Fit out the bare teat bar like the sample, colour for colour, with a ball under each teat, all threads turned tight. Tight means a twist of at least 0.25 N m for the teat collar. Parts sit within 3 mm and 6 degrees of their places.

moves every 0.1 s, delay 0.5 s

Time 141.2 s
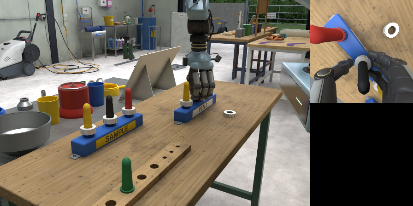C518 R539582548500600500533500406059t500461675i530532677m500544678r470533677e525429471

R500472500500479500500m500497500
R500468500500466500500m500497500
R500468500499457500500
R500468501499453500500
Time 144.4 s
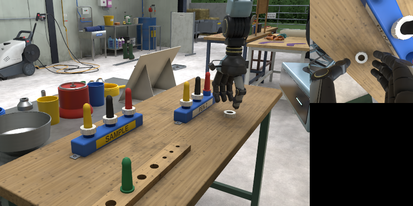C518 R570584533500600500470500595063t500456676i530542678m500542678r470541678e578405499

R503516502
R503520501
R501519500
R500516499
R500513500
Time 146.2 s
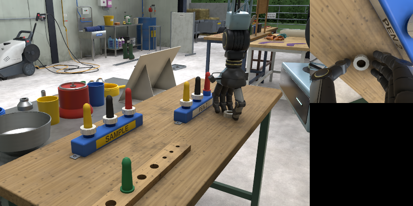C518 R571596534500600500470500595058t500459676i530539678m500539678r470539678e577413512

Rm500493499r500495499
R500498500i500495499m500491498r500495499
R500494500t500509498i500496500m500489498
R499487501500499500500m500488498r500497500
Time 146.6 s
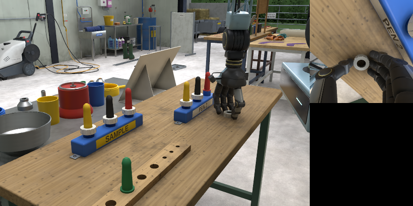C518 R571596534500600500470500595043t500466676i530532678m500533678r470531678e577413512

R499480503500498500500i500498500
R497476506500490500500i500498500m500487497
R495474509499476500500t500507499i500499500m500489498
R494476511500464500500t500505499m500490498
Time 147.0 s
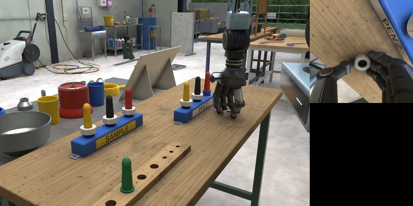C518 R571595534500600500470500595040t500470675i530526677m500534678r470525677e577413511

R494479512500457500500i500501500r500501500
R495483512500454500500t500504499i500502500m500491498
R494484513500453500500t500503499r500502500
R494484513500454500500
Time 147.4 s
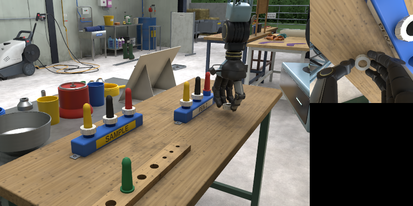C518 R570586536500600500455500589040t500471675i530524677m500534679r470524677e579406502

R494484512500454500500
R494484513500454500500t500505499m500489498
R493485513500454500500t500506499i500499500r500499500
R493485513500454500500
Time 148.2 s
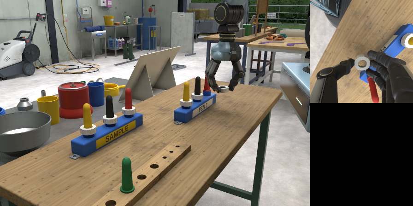C518 R565571546500600500402500481041t500469676i530526677m500533679r470525677e595401499

R494485513500454501500t500505499
R494485513499454501500t500504499
R494485513500453500500t500505499m500490498
R493485513500453500500
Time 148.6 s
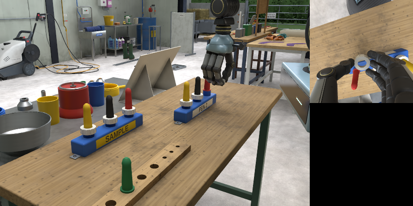C518 R562565551501600500434501425041t500469676i530525677m500533679r470525677e602400500

R492485513500454500500
R493484514500455500500
R492484516500456500500
R491486518500464501500
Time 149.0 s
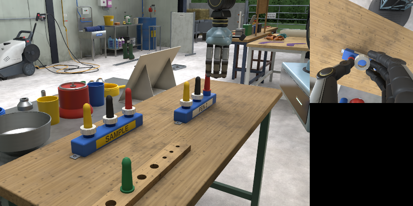C518 R559559556500600500494500400041t500469676i530526677m500533679r470525677e610401503

R490490519500477501500e515510517
R492499515500489500500e516514521
R495511509500496500500e514516523
R498517504e510515520
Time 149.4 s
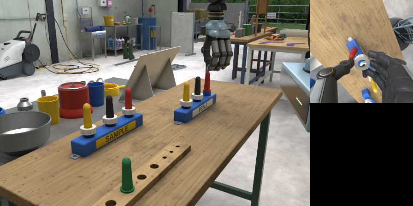C518 R556552562501600500556500417041t500469676i530526677m500533679r470526677e617402506

R499515501
R500509500
R500504499
hold
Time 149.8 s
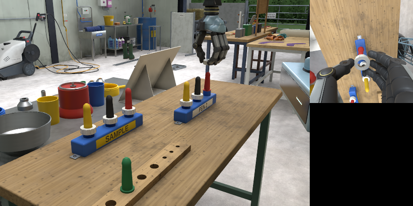C518 R553552568501600500573499431041t500469676i530526677m500533679r470526677e623408514

hold
hold
hold
R501509501
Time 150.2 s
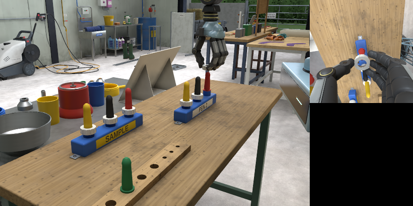C518 R552556568500600500573500431041t500469676i530526677m500533679r470526677e623410518

R501519502
R501527501e499514518
R501529501e505519522
R501530499e504519522
R500529500e498516519
R499525499
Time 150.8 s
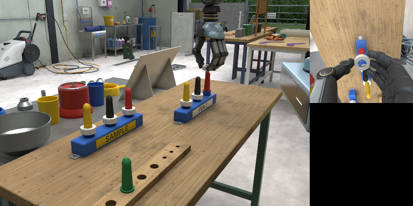C518 R553558568500600500573500431041t500469676i530526677m500533679r470526677e623412520

R499520499
R501513499
R500509500
R500505500
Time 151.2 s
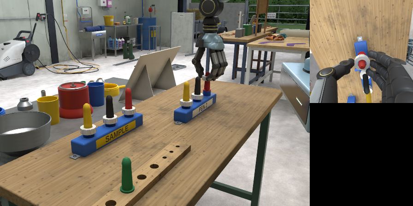C518 R553570569500600500573500431041t500469676i530526677m500533679r470526677e623420529

R500504500500501500500
R500502500500509500500
R500501500500519500500
R500501500500534500500
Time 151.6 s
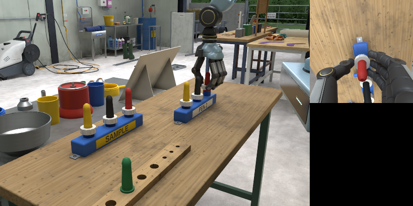C518 R553578569500600500573500431041t500469676i530526677m500533679r470526677e621423532

R501501501500546500500
R501501500500553500500
R501501500500555500500
R501501500500556499500
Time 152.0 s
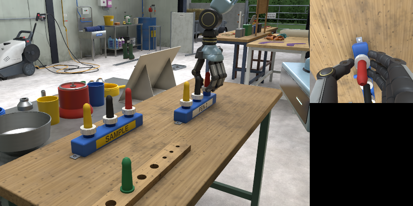C518 R553579569500600500567499426041t500469676i530526677m500533678r470526677e619422532

R501501500500556499500
R501501500500556499500
R501501499500557500500
R501501499500558500500
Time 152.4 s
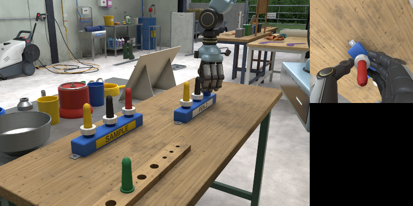C518 R553579569500600500510500400041t500469676i530526677m500533678r470526677e610418527

R501501499500558499500
R501501499500559499500
R500501499500560499500
R500500499500560499500
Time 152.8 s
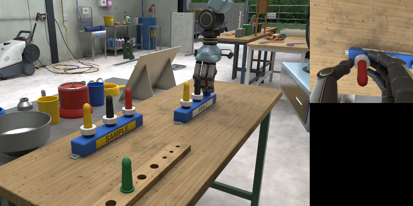C518 R554579569500600499436499423041t500469676i530526677m500533678r470526677e599415522

R500501499500560499500
R500501499500559499500
R500501499500559499500e476500489
R500501499500559499500
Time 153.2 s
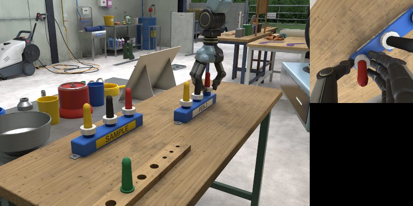C518 R554579568500600500400500494041t500469676i530526677m500533678r470526677e589413517

R499501499500559500500
R499501499500559500500
R499501499500559499500
R499501500500557499500
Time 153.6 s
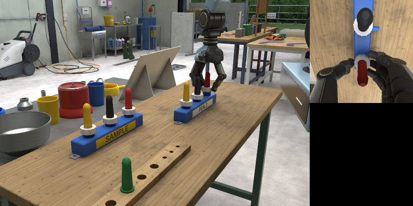C518 R553579568500600500429500571041t500469676i530526677m500533678r470526677e579413512

R499501500500556499500
R500501500500556500500
R499501500500556500500
R499500500500556500500
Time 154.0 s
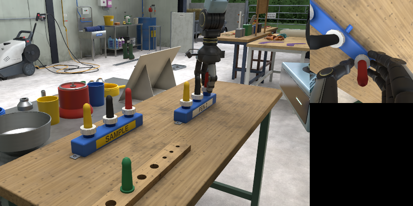C518 R553579568499600500505500600041t500469676i530526677m500533678r470526677e568414507

R500501500500555500500
R500501501500554499500
R500500501500553499500
R500501501500553500500
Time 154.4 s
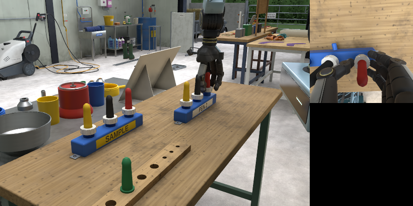C518 R552580568500600500575500566041t500469676i530526677m500533678r470526677e558416502

R500501501501553500500
R500501500500552500500
R501500500500550499500
R501501501500549499500
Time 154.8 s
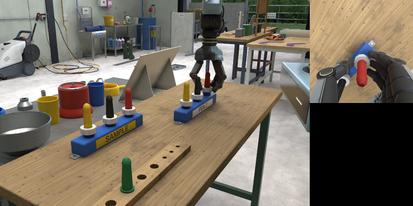C518 R552579568500600500600500494041t500468676i530526677m500532678r470526677e546421497

R501501500501545499500e475518489
R501500500501539500500
R501500500500526500500
R501501500500512500500
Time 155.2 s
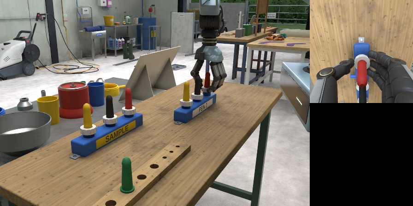C518 R552580569500600500569500428041t500469676i530526677m500532678r470526677e536427492

hold
R500500500
hold
Rt500503499m500496499
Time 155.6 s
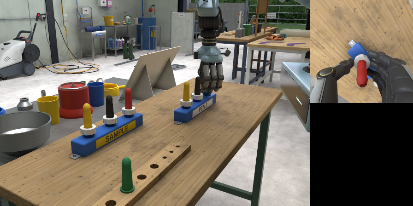C518 R552580569500600500516500401041t500468676i530526677m500532678r470526677e529432488

R500500499500499500500t500499500m500499500
R501500499500498500500i500501500m500501500r500501500
R501500498500498500500t500499500
R500500499500494500500t500499500i500502500m500501500r500502500
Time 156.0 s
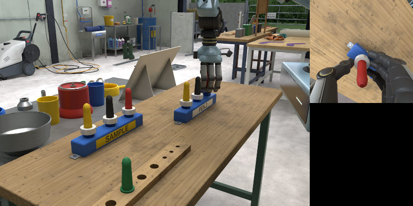C518 R552580569500600500511500401041t500469676i530526677m500533678r470526677e528433488

R500501499500488500500t500499500i500503500m500502500r500503500e503498501
R500501499500476500500t500495500i500506500m500505500r500507500
R500501499500463500500t500493500i500508501m500506500r500508501
R500500500500454500500t500493499i500507501m500503500r500507501
R500500501500451501500t500497500i500505501m500500499r500505501
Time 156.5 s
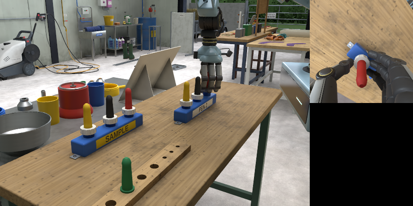C518 R553580568500600500514500401044t500466676i530526677m500533679r470526677e529432488

R500501500499450501500t500500499
R500501500499450500500m500499500
R500501500500449500500
R499501500500448500500t500501500
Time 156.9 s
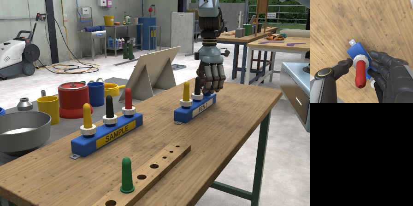C518 R553580568500600500551500414054t500461676i530533677m500538679r470533678e534428491

R500501500500447500500
R500501500500447501500
R500500500500446501500
R501500500499445500500
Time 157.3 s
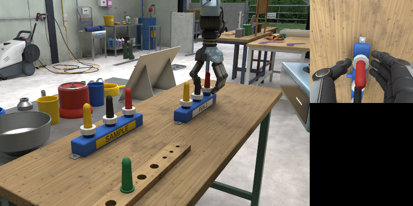C518 R553581568500600500595500468054t500460676i530536678m500538678r470537678e544422496

R500500500499444500500
R499500500500444500500
R500500500500443501500
R500500499499442501500
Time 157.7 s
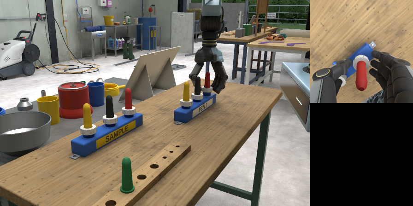C518 R553581568500600500591500542053t500461676i530536678m500537678r470537678e555418502

R500500500499442500500
R501500501500441500500
R500500500500441501500
R500499500500441501500
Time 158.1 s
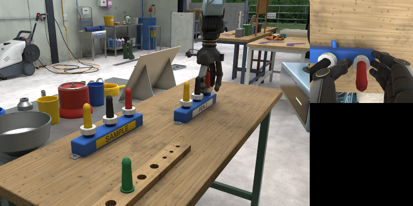C518 R553581568500600500533500594053t500461676i530536678m500537678r470537678e565415507

R500499500500442500500
R500500499500442500500
R500500500500441500500
R501500501500441500500
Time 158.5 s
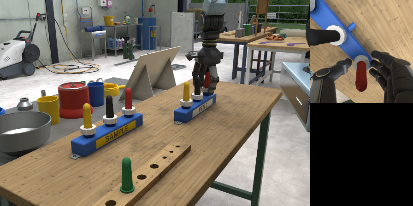C518 R553581568500600500452500588053t500461676i530536678m500537678r470537678e575414512

R500500500500441500500
R500500499499442500500
R500500500499442500500
R500500501500442501500
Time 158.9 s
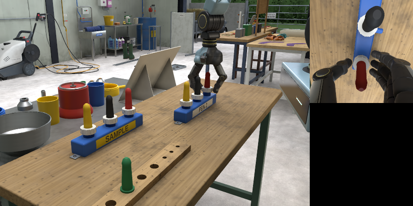C518 R553581568500600500403500524053t500461676i530536678m500537678r470537678e585414517

R500500500500443501500
R500500499500444500500
R500500500500444500500
R499500500500445500500
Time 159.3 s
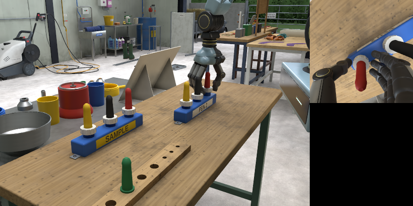C518 R553581568501600500417501444053t500461676i530536678m500537678r470537678e596415522

R500500500500446501500
R500500499500449501500
R500500500500456501500
R500500500500468500500
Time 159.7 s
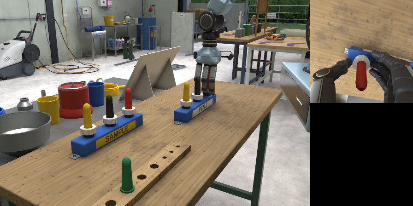C518 R553581568501600500484500401053t500461676i530536678m500537678r470537678e607418527

R500500500500483500500
R500500500
hold
hold
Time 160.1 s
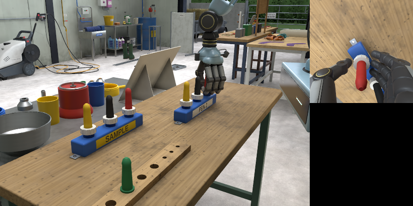C518 R553581568500600500556500417053t500461676i530536678m500537678r470537678e617422532

Rt500502500i500497500m500497500r500497500
R501500499500501500500t500505500i500495500m500495500r500495500
Ri500495500m500495500r500495500
R500500500500501500500t500505500i500495500m500495500r500495500
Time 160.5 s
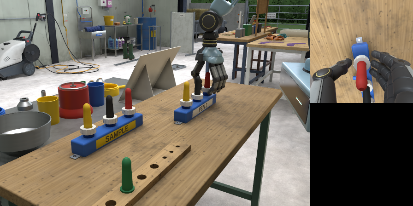C518 R553581569500600500573500431053t500461676i530536678m500537678r470537678e619423533

R499500501t500505500i500495500m500495500r500495500
R499500501500502500500t500501500i500499500m500499500r500499500
R500500500500509500500t500504499i500499499m500496499r500498499
R500500500500519500500t500508498i500497499m500493498r500497499
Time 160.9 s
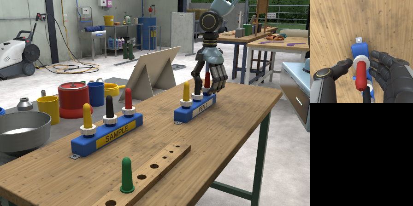C518 R553581568500600500572500431046t500464676i530532678m500533678r470533678e619423533

R500500500500534500500t500510497i500496499m500492498r500496499
R500500500500546500500t500511497i500495499m500491498r500495499
R501500500500553500500m500490498
R501500500500556500500
